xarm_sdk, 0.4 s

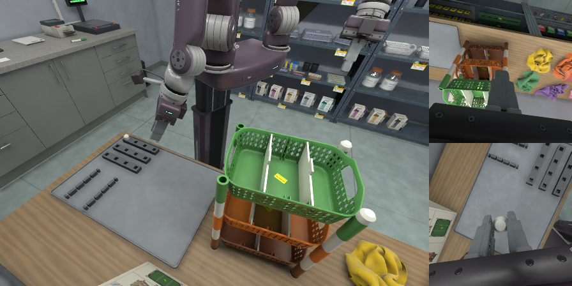R 153 -499 322, -24 -37 -90, -83 55 0, 23. L 416 -3 480, 13 -34 -93, 93 37 0, 0. Base. Camera 567 -671 680, -52 51 -68, 67 74 5
right.set_servo_cartesian([153.1, -498.9, 322.5, -179.7, -26.4, -123.8])
right.set_gripper_position(212)
left.set_servo_cartesian([416.0, -2.5, 479.6, -179.7, 21.2, 111.6])
left.set_gripper_position(0)
base.move(0.0, 0.0, 0.0)

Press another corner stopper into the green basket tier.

right.set_servo_cartesian([265.9, -495.5, 384.4, -179.2, -26.1, -103.2])
right.set_gripper_position(12)
left.set_servo_cartesian([416.3, -2.4, 479.6, -179.7, 21.2, 111.5])
base.move(0.0, -0.1, 0.0)
